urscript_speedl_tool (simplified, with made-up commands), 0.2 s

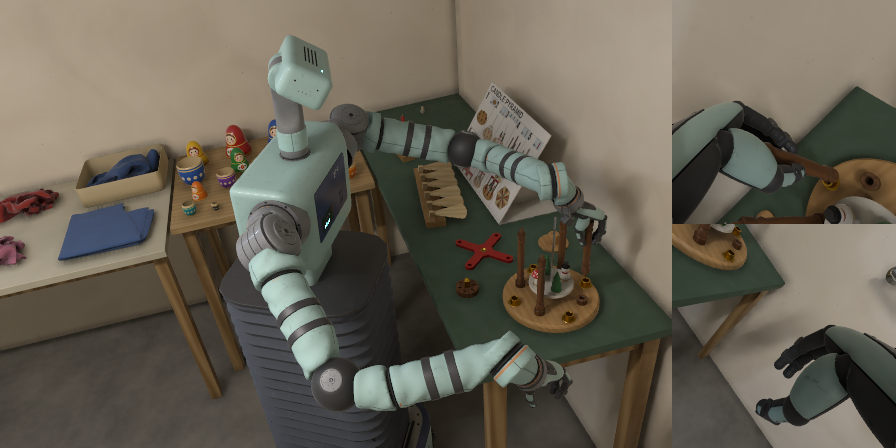R 240 955 724, 0 100 0, 91 0 42, 35, tips 12 15 104, 18 63 106, 4 63 105. L 444 907 1103, -3 100 0, -98 -3 -18, 11, tips 13 -27 104, 18 -50 105, 3 -51 105. Base. Camera 1897, -9 57 82, 99 16 0

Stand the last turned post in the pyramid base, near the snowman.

right: speedl(in_tool([-0.002, -0.001, 0.001, 0.00, 0.00, 0.00]), a=5)
right: rq_move(144)
right: set_thumb([0.000, 0.000, 0.000])
right: set_index([0.000, 0.000, 0.000])
right: set_middle([0.000, 0.000, 0.000])
left: speedl(in_tool([0.095, 0.057, 0.106, 0.00, 0.00, 0.00]), a=5)
left: rq_move(255)
left: set_thumb([0.000, 0.000, 0.000])
left: set_index([0.000, 0.000, 0.000])
left: set_middle([0.000, 0.000, 0.000])
set_base([0.000, 0.000, 0.00])
